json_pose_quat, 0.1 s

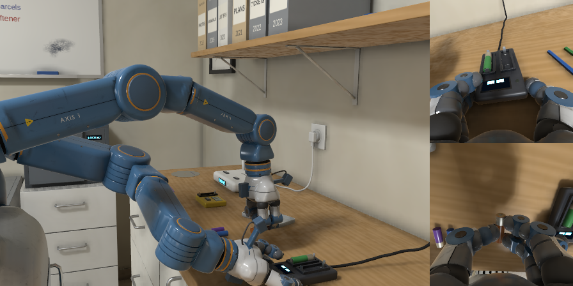R 636 17 64, 7 -3 -100, 7 -100 4, 3, tips 0 -13 108, 15 12 111, -16 12 111. L 599 -138 25, 92 4 -39, -1 -99 -14, 67, tips 0 46 116, 15 -36 116, -15 -50 117. Camera 219 -815 387, 34 93 -15, 94 -34 1
{"right": {"position": [0.636, 0.017, 0.064], "rotation": [0.017, 0.999, 0.035, 0.037], "gripper": 0.003, "thumb": [0.000, -0.013, 0.108], "index": [0.015, 0.012, 0.111], "middle": [-0.016, 0.012, 0.111]}, "left": {"position": [0.599, -0.138, 0.025], "rotation": [0.056, -0.832, 0.044, -0.550], "gripper": 0.067, "thumb": [0.000, 0.046, 0.116], "index": [0.015, -0.036, 0.116], "middle": [-0.015, -0.050, 0.117]}}

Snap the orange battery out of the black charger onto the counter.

{"right": {"position": [0.622, 0.038, 0.044], "rotation": [0.019, 0.999, 0.040, 0.007], "gripper": 0.000, "thumb": [0.000, -0.002, 0.099], "index": [0.015, 0.001, 0.102], "middle": [-0.015, 0.001, 0.102]}, "left": {"position": [0.603, -0.138, 0.024], "rotation": [0.055, -0.833, 0.043, -0.550], "gripper": 0.052, "thumb": [0.000, 0.036, 0.115], "middle": [-0.014, -0.034, 0.116]}}
